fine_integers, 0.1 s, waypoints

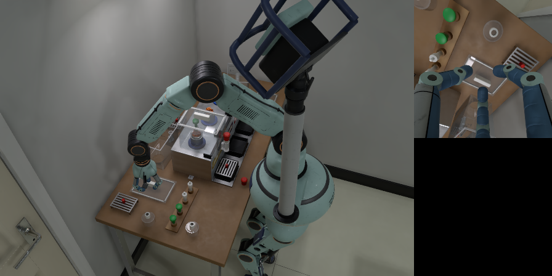R 468 224 908, -1 -1 -100, 100 1 -1, 36, tips 0 -26 146, 22 13 147, -23 13 147. Base. Camera -87 936 2078, 26 -64 -72, -93 -36 -2
46793,22378,90775,-22087,-22333,191,3642,0,-2630,14641,2247,1293,14666,-2301,1295,14694,0,0,0

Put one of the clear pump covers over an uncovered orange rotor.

46671,25608,87265,-21764,-22483,516,3609,0,-2588,14710,2255,1298,14661,-2306,1308,14689,-25,7,0
